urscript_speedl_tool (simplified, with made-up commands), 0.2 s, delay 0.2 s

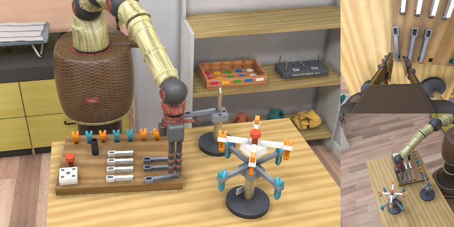R 8 968 1204, 0 100 0, -21 0 98, 27. Camera 1059, 0 54 84, 100 0 0

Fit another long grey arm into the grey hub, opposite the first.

speedl(in_tool([0.000, -0.002, 0.029, 0.00, 0.00, 0.00]), a=5)
rq_move(201)
